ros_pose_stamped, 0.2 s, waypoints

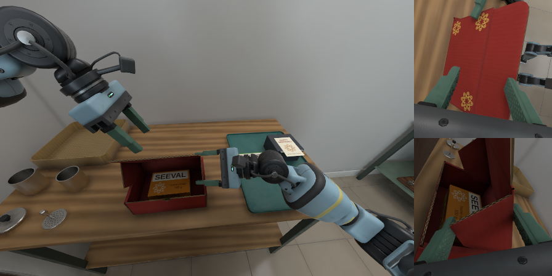R 479 -8 144, 26 93 -28, 74 -1 67, 75. L 476 132 284, 0 -42 -91, -100 0 0, 64. Base. Camera 206 -7 498, 76 -7 -65, -9 -100 0
right_pose: {position: {x: 0.4792, y: -0.0077, z: 0.1439}, orientation: {x: -0.407, y: -0.687, z: -0.581, w: 0.155}}
right_gripper: {position: 0.0753}
left_pose: {position: {x: 0.4762, y: 0.1319, z: 0.2838}, orientation: {x: 0.691, y: -0.691, z: 0.150, w: 0.151}}
left_gripper: {position: 0.0637}
base: {forward: 0.0000, left: 0.0000, turn_left: 0.000}

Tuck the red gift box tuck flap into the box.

right_pose: {position: {x: 0.4790, y: -0.0079, z: 0.1432}, orientation: {x: -0.408, y: -0.688, z: -0.580, w: 0.155}}
right_gripper: {position: 0.0725}
left_pose: {position: {x: 0.4728, y: 0.1349, z: 0.2616}, orientation: {x: 0.699, y: -0.682, z: 0.152, w: 0.150}}
base: {forward: 0.0001, left: -0.0001, turn_left: 0.000}
